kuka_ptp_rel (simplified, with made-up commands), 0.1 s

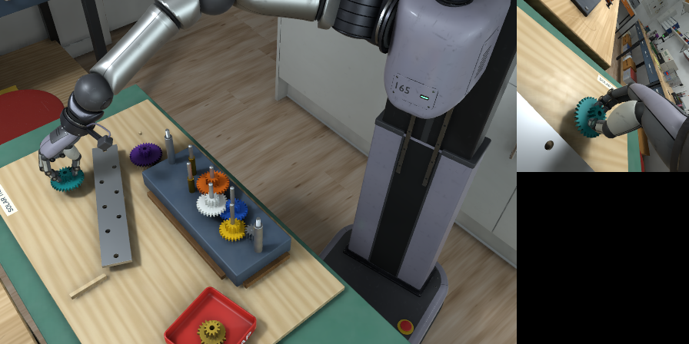R joints 109 59 34 59 -85 -30 40, 570 -517 917, 0 0 -100, 83 -55 0, 17, tips 13 24 104, 20 54 105, 4 54 105, -8 34 51. Torso joints 815. Base. Camera 928 239 1730, -54 -40 -74, -60 80 1

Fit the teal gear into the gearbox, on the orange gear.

PTP_REL {A1 6.49, A2 2.50, A3 -2.59, A4 7.41, A5 -5.60, A6 -2.88, A7 4.12}
GRIP(2.4)
